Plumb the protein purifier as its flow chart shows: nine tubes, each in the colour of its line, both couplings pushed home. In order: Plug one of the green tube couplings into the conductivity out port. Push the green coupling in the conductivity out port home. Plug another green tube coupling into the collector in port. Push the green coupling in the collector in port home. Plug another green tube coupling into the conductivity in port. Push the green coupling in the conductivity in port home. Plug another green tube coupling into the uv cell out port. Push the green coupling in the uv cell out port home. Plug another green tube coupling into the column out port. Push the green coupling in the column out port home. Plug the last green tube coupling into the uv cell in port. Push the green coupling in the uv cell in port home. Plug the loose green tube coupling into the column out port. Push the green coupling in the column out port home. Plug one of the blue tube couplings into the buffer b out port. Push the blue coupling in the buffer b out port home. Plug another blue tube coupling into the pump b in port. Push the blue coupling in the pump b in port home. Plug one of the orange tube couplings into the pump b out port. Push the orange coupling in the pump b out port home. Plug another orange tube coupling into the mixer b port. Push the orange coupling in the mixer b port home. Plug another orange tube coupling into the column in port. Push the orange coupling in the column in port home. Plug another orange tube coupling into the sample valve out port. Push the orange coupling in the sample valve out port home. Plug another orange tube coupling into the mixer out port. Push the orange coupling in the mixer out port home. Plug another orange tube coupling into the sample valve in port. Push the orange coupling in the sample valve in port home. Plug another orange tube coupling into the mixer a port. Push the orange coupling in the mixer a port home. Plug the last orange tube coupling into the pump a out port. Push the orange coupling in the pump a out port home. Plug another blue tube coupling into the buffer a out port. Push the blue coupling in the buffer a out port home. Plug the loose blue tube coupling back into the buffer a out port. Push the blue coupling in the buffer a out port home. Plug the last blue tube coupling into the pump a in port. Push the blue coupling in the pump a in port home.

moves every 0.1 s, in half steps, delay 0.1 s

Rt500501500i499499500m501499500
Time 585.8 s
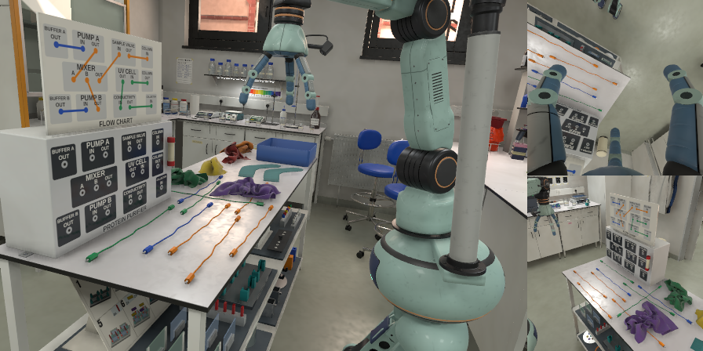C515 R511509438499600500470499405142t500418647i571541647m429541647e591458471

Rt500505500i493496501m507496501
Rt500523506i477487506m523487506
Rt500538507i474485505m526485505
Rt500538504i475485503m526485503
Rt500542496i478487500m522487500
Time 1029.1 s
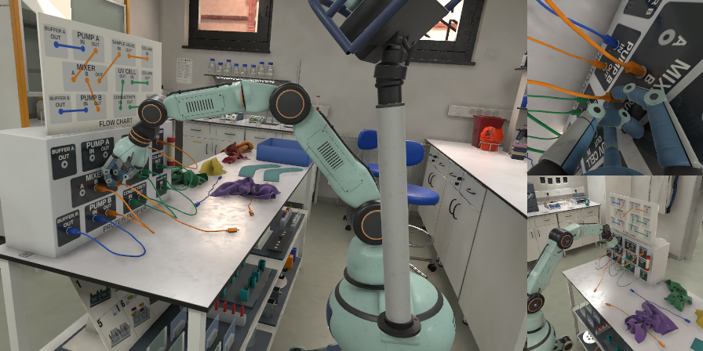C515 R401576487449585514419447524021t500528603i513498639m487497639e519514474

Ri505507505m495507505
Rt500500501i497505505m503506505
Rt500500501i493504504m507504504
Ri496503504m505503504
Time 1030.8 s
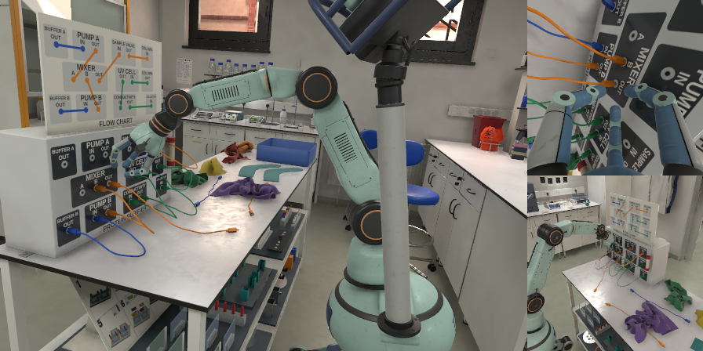C515 R409564485432573506435437543032t500476646i521512646m479512647e536501475

R511508494464530544500
R496520499463534545500
R483528503464536546500
R476536507469540545500
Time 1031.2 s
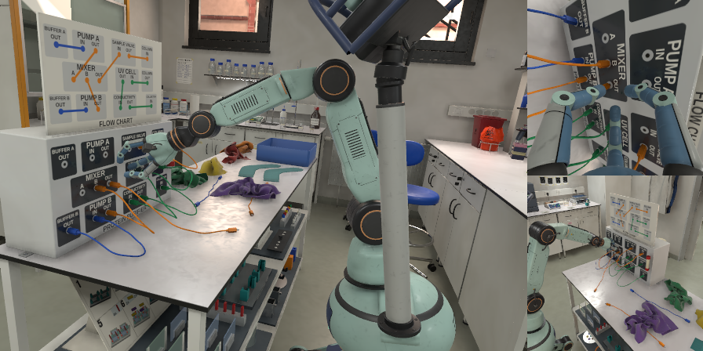C515 R411564484413549506469437571032t500476646i521512646m479512647e544498474

R474542508473542544500
R477544506481532532500
R479544504490520518500
R486538503496510507500
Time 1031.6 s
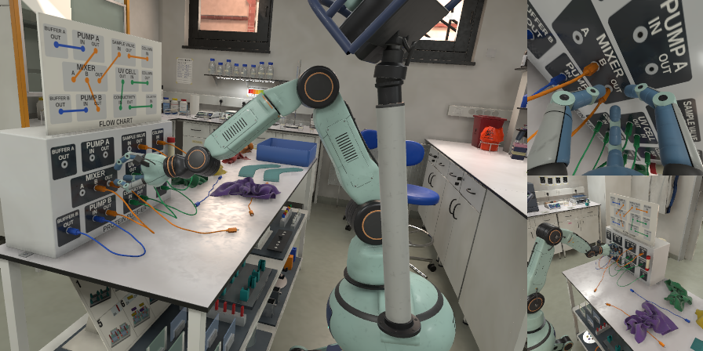C515 R405573486406524525510451587032t500476646i521512646m479512647e530505473

R493528501
R497514500
hold
hold
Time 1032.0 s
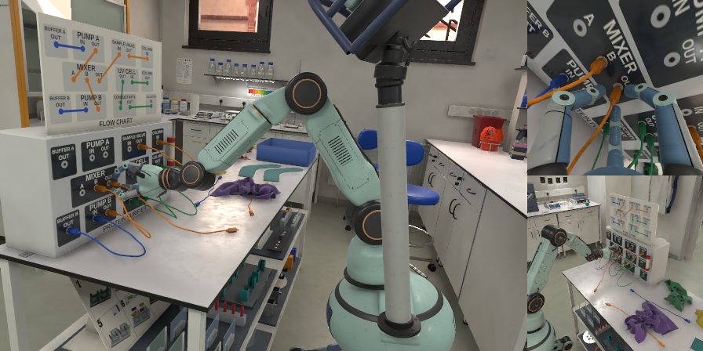C515 R404578487407523527513452587032t500476646i521512646m479512647e527507472

hold
hold
hold
R497500500501500499500t500504500i496498500m504497500
hold
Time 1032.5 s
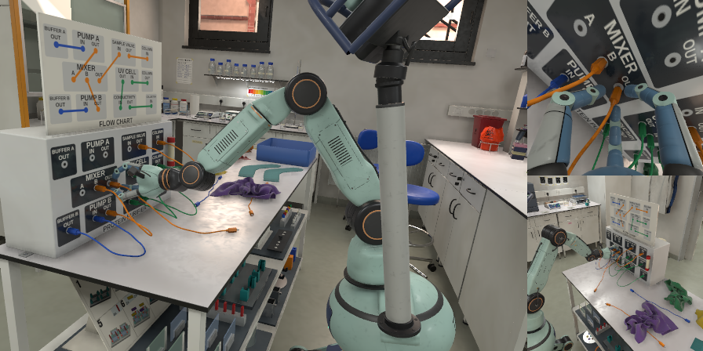C515 R404578487407523527513452587032t500476646i521512646m479512647e527507472

R497500500t500504500i496497500m505497500
Rt500504500i496497500m505498500
Rt500504500i496497500m505498500
Rt500504500i496498500m505497500
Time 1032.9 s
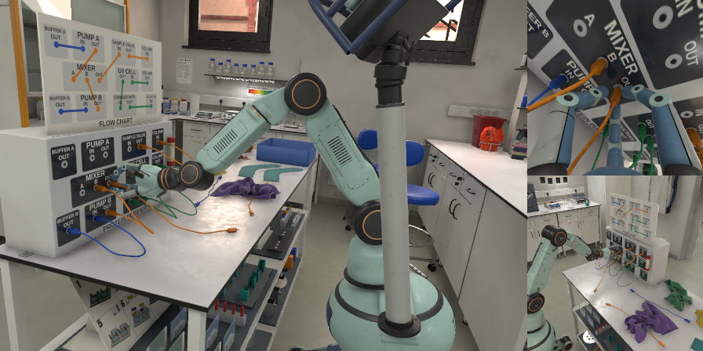C515 R403578487407524527513451586021t500481646i516509647m484509647e527507472

Rt500504500i495498500m505497500
Rt500504500i495498500m500500499
R497500500t500500501i495497500
Rt500501500i499499500m502499499
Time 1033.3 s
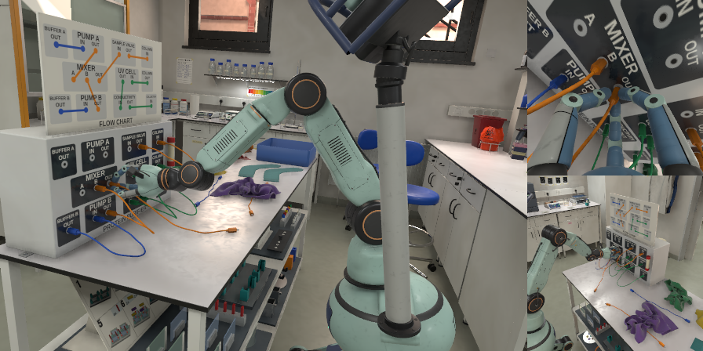C515 R403578487407524527513451586012t500485647i511507647m488507647e527507472

R497500500t500515492i483490488m521488488
R496500501t500526483i471483475m533481474
R493500501t500527482i469482473m534480472
R491502503t500528482i469482472m534480470
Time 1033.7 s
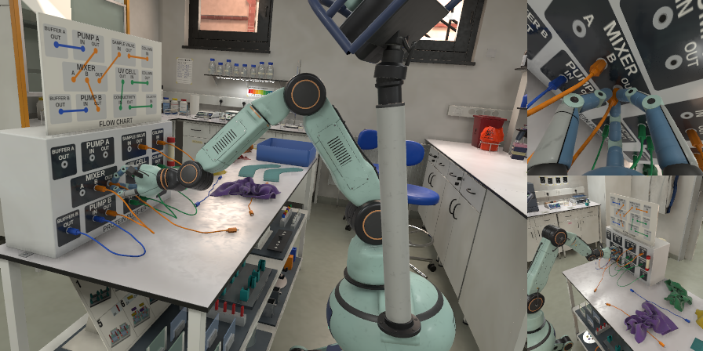C515 R403578487407523527513451586007t500487646i508505645m489506646e527507472

R486504503t500530479i466480467m537478465
R482504504t500533475i463479461m540477459
R479504507t500534474i462478459m541476457
R476504507
